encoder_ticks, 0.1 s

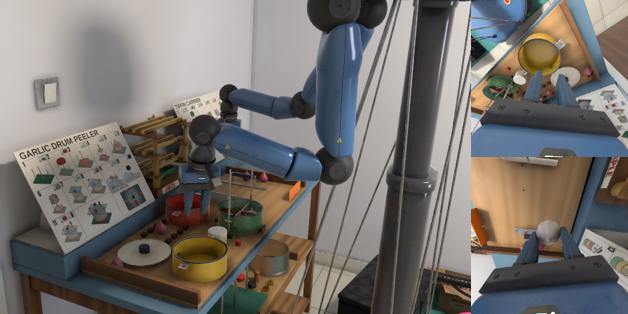R joints 11 25 72 0 -96 62, 577 -311 963, 0 -1 -100, 95 30 0, 43. L joints 27 -11 122 12 -105 -72, 369 313 1001, 19 -14 -97, 75 66 5, 30. Torso joints 831. Base. Camera -167 1253 1480, 40 -87 -30, -91 -42 3
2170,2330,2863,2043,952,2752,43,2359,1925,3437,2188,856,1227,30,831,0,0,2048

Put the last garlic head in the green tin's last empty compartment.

2102,2288,2909,2049,926,2758,33,2326,1887,3397,2172,901,1085,30,831,0,0,2048
